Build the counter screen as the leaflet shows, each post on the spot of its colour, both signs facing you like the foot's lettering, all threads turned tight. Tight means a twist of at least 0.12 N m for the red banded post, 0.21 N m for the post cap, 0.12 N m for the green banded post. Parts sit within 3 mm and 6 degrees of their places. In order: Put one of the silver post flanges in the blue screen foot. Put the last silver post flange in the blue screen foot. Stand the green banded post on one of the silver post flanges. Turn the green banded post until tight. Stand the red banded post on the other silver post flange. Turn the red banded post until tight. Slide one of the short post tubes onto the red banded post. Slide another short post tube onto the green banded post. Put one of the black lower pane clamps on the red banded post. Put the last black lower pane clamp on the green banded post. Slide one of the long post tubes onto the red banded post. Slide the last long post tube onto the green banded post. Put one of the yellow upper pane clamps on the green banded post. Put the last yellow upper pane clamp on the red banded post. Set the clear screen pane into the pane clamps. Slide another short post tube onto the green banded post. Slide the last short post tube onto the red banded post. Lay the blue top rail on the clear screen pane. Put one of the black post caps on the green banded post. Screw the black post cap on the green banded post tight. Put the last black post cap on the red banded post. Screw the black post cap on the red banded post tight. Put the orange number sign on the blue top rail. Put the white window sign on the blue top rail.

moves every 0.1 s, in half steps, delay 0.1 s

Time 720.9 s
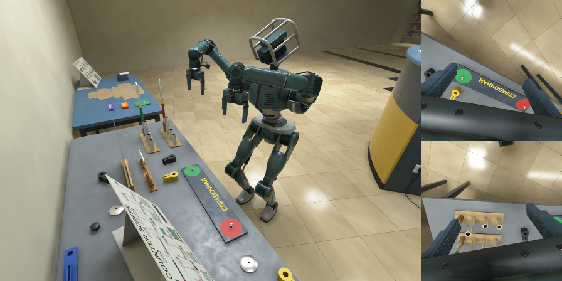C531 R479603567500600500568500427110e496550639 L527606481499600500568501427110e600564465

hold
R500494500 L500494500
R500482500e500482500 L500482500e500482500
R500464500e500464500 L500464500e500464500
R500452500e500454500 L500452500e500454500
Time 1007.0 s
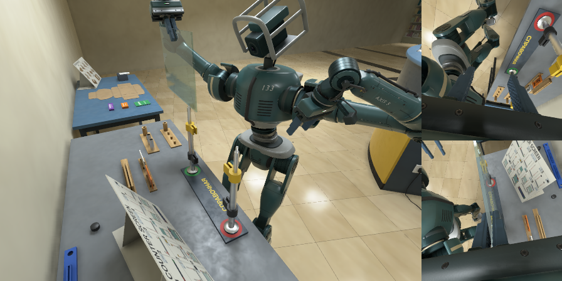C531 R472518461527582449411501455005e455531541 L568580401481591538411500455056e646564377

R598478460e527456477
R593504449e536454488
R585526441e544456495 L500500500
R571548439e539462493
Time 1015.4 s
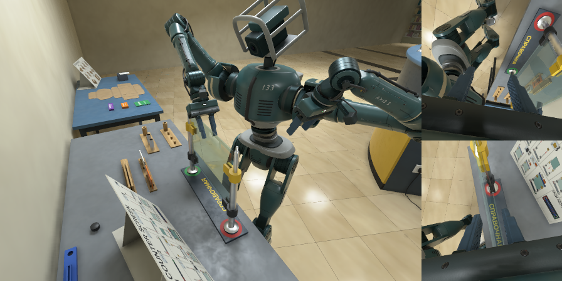C531 R500598422524582449410499456034e464513511 L568580401481591538411500455056e646564377

R497488508
R491466519
R485450531
R484446533
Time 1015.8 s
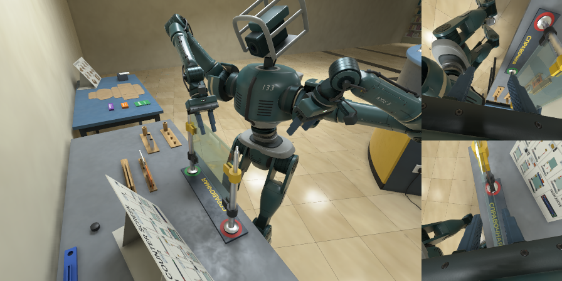C531 R499593425524583449410499456034e464514515 L568580401481591538411500455056e646564377

R472446521500490500510e464542551
R449446499502476499500e437570526
R426456492504466498500
R420470497504464498500e447570495
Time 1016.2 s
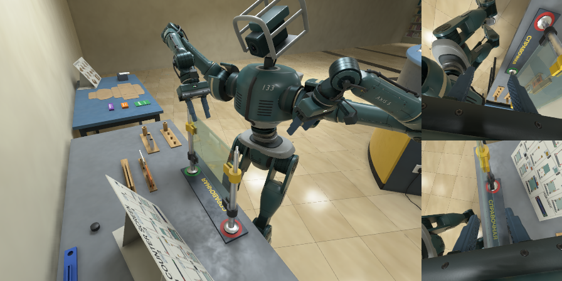C531 R490581428529583452416499446044e456522526 L568580401481591538411500455056e646564377

R419486510502462499500e456564496
R415502521503462501500e465558500
R413518531501464502500e469560503
R413532540501464502500e473558508
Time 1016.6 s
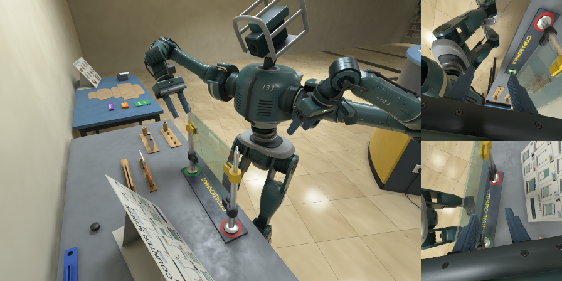C531 R473579430541584464434500425044e446536525 L568580401481591538411500455056e646564377

R415540550501464502500e481546511
R419548554501466502500e488538512
R424554556502468504500e491534515
R428556559502470504500e492534517
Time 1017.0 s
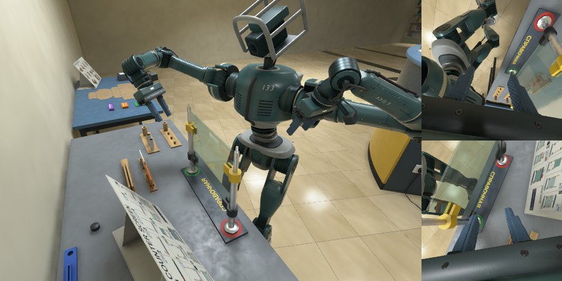C531 R455588441548584476455500411044e442547528 L568580401481591538411500455056e646564377

R431556562501470502500e494530516
R435560565501472502500e496526515
R438562567499472503500
R441564568501472502500
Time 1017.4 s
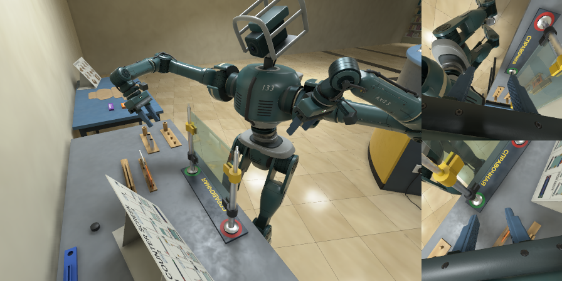C531 R440600454551585487475500403044e440554531 L568580401481591538411500455056e646564377

R444564569501474502500
R446564570501474502500
R448562574499474503500
R451562575499474503500e501514513
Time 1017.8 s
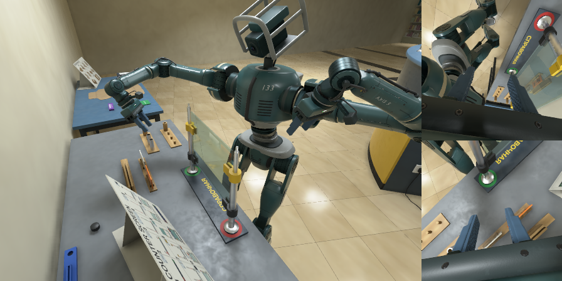C531 R428614469551586497494500400044e440560534 L568580401481591538411500455056e646564377

R451564577499474503500
R454562578499474503500
R458562583501476502500
R461562584502476504500
